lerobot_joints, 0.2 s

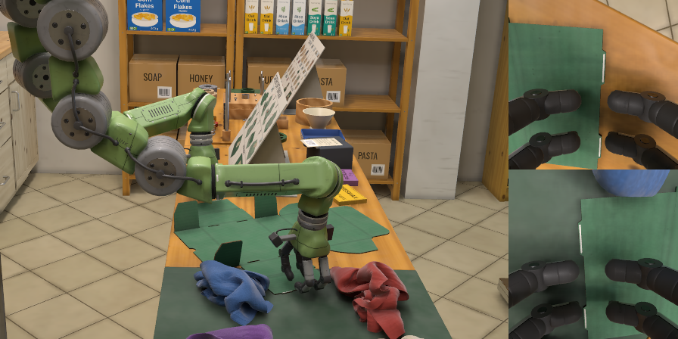R joints 23 3 42 47 149 118 29, 504 -338 852, 0 17 -99, 2 99 17, 18, tips 18 -17 130, 18 17 131, -18 17 130, -18 -17 131. L joints 3 7 19 74 145 126 43, 513 178 853, -1 -16 -99, 2 99 -16, 18, tips 18 17 131, 18 -17 130, -18 -17 130, -18 18 131. Torso joints 800. Base. Camera -272 -1541 1592, 45 83 -33, 88 -47 3
{"right_j1.pos": 23.3, "right_j2.pos": 3.0, "right_j3.pos": 42.1, "right_j4.pos": 47.2, "right_j5.pos": 148.9, "right_j6.pos": 118.2, "right_j7.pos": 28.6, "right_grip.pos": 14, "right_thumb_x.pos": 18.4, "right_thumb_y.pos": -17.2, "right_thumb_z.pos": 130.4, "right_index_x.pos": 18.4, "right_index_y.pos": 16.6, "right_index_z.pos": 130.8, "right_middle_x.pos": -18.4, "right_middle_y.pos": 17.3, "right_middle_z.pos": 130.3, "right_ring_x.pos": -18.4, "right_ring_y.pos": -17.2, "right_ring_z.pos": 130.8, "left_j1.pos": 2.8, "left_j2.pos": 7.2, "left_j3.pos": 18.5, "left_j4.pos": 74.5, "left_j5.pos": 145.0, "left_j6.pos": 125.9, "left_j7.pos": 43.3, "left_grip.pos": 14, "left_thumb_x.pos": 18.4, "left_thumb_y.pos": 17.5, "left_thumb_z.pos": 131.0, "left_index_x.pos": 18.4, "left_index_y.pos": -16.8, "left_index_z.pos": 130.4, "left_middle_x.pos": -18.4, "left_middle_y.pos": -17.5, "left_middle_z.pos": 130.4, "left_ring_x.pos": -18.4, "left_ring_y.pos": 17.6, "left_ring_z.pos": 131.0, "t1.pos": 800.3, "forward.pos": 0.0, "left.pos": 0.0, "turn_left.pos": 0.0}

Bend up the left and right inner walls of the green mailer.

{"right_j1.pos": 23.0, "right_j2.pos": 3.4, "right_j3.pos": 39.9, "right_j4.pos": 47.3, "right_j5.pos": 150.4, "right_j6.pos": 115.0, "right_j7.pos": 30.3, "right_grip.pos": 14, "right_thumb_x.pos": 18.4, "right_thumb_y.pos": -17.2, "right_thumb_z.pos": 130.4, "right_index_x.pos": 18.4, "right_index_y.pos": 16.6, "right_index_z.pos": 131.1, "right_middle_x.pos": -18.4, "right_middle_y.pos": 17.4, "right_middle_z.pos": 130.2, "right_ring_x.pos": -18.4, "right_ring_y.pos": -17.0, "right_ring_z.pos": 130.8, "left_j1.pos": 2.4, "left_j2.pos": 7.6, "left_j3.pos": 16.7, "left_j4.pos": 73.9, "left_j5.pos": 147.2, "left_j6.pos": 121.9, "left_j7.pos": 45.7, "left_grip.pos": 14, "left_thumb_x.pos": 18.4, "left_thumb_y.pos": 17.5, "left_thumb_z.pos": 131.0, "left_index_x.pos": 18.4, "left_index_y.pos": -16.5, "left_index_z.pos": 129.9, "left_middle_x.pos": -18.4, "left_middle_y.pos": -16.7, "left_middle_z.pos": 130.4, "left_ring_x.pos": -18.4, "left_ring_y.pos": 18.0, "left_ring_z.pos": 130.5, "t1.pos": 800.4, "forward.pos": 0.0, "left.pos": 0.1, "turn_left.pos": 0.0}
